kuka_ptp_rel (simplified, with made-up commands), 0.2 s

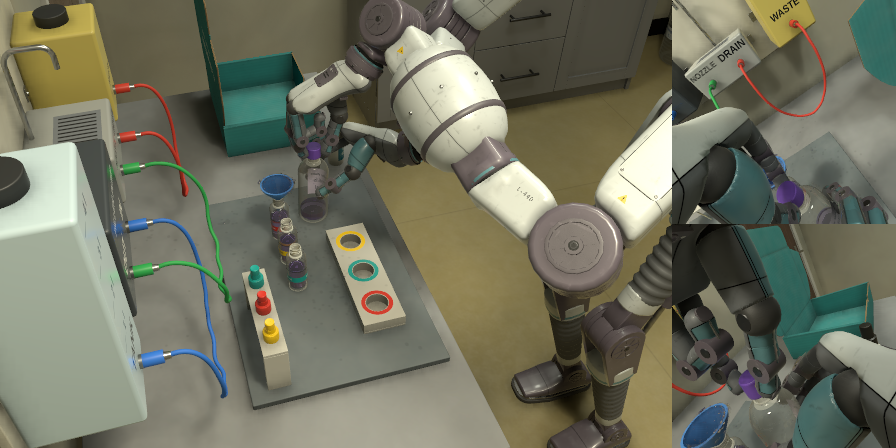R joints 47 32 -67 116 -26 -107 158, 648 -122 100, 83 9 -55, 12 -99 2, 46, tips 21 23 153, 29 90 155, 6 89 155. L joints 67 15 -64 110 15 -100 65, 651 -113 173, 6 2 -100, -100 2 -6, 7, tips 23 -40 153, 23 -79 155, 9 -56 79. Torso joints 517. Base. Camera 890 853 901, -20 -71 -67, -96 29 -2

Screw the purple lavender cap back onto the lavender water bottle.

R: GRIP(31.0)
L: PTP_REL {A1 0.01, A2 0.28, A3 -0.02, A4 0.12, A5 0.33, A6 0.77, A7 -0.68}
L: GRIP(0.0)
L: SET_thumb({thumb_x 0.0, thumb_y -0.9, thumb_z 0.0})
